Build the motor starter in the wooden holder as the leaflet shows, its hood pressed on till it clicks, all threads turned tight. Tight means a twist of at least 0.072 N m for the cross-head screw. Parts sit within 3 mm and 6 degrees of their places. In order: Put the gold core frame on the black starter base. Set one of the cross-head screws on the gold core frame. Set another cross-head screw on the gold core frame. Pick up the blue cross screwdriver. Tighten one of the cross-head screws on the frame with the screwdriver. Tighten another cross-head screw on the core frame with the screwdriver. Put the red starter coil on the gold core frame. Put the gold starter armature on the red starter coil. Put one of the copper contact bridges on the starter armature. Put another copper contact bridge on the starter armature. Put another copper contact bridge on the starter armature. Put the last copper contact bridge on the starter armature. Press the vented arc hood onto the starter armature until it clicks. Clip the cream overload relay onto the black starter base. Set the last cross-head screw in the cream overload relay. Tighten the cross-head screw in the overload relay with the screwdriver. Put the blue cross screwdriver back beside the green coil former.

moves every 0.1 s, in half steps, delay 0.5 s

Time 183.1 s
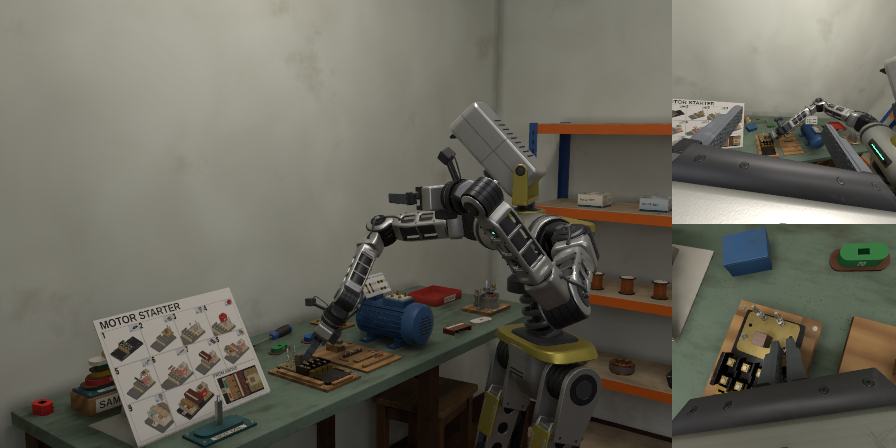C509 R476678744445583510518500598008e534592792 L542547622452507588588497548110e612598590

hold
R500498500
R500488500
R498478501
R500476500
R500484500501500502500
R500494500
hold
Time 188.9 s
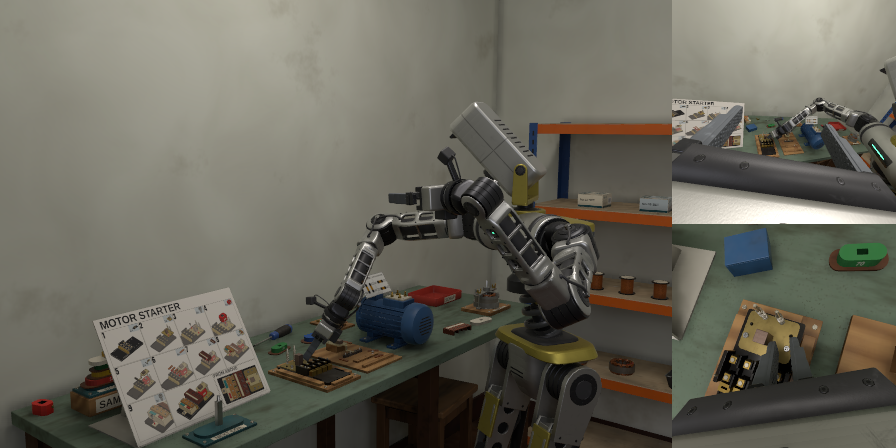C509 R477675744445583510518500598017e535590793 L542547622452507588588497548110e612598590

R500496500
hold
hold
hold
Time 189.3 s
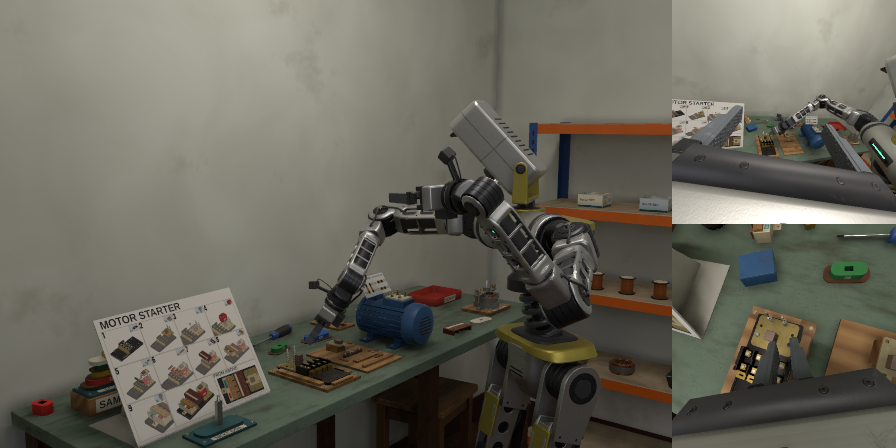C509 R479664743445583510518500598017e536585796 L542547622452507588588497548110e612598590

R502468499499496503500 L496508491493476494500
R505434497500494504500 L491518482483454488500
R508402498501490506500 L493524477480444485500
R511386499501486506500e524454537 L493528477482442482500
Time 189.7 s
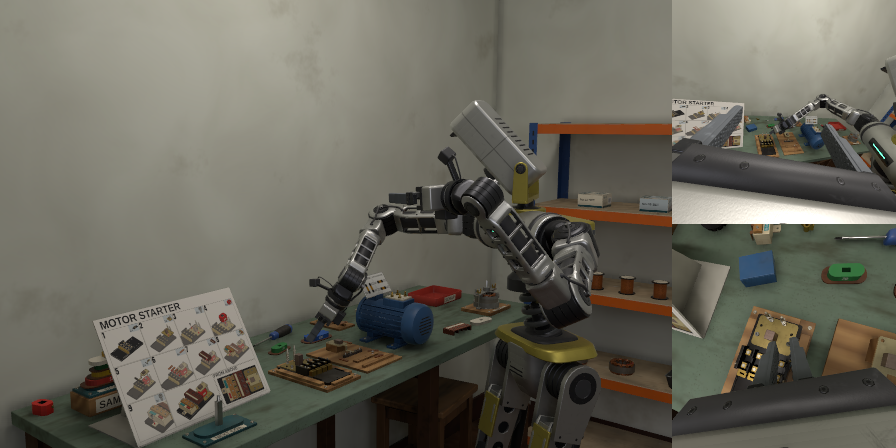C509 R480664744445583510518500598017e536585796 L542547622452507588588497548110e613597590

R511378499500486509500e528454540 L492534475484442481500
R513376498500484509500e530456535 L496538473486442480500
R512376497501484511500 L499544474488442479500
R513378498501482511500 L499552474491442477500
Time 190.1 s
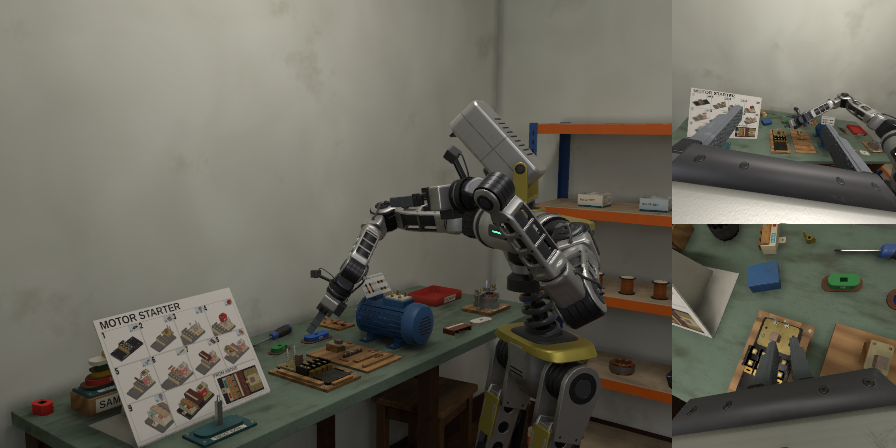C509 R481652743443582508514501599017e538580801 L540550619432519571572497570110e623596586

R513376498501480511500 L499556474493444477500
R516378497499478512500 L502564472495444476500
R520378495499476516500 L504568471499442474500
R523380493498470519500e534486530 L505570473502444477500
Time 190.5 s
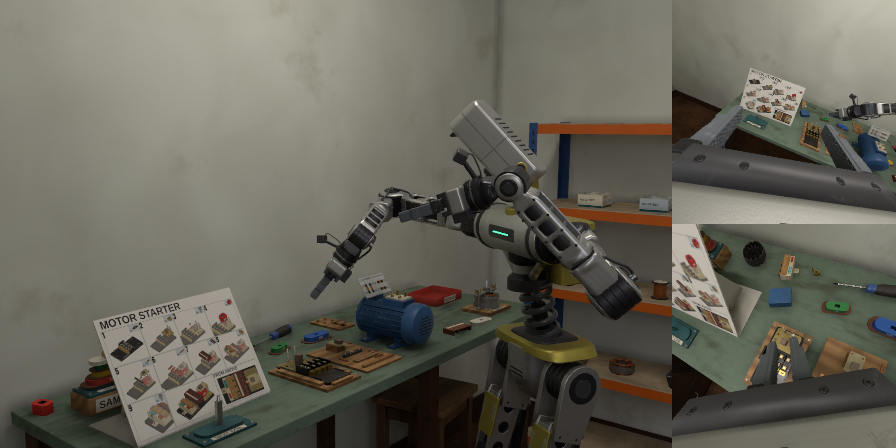C509 R483625743436577501502501600017e545571809 L539559614413536534535498593110e637590584

R524398495496468520500e538492533 L506562480501452479500
R524422495495470518500 L506550484501462484500
R515458495496482511500 L503528492500478491500
hold
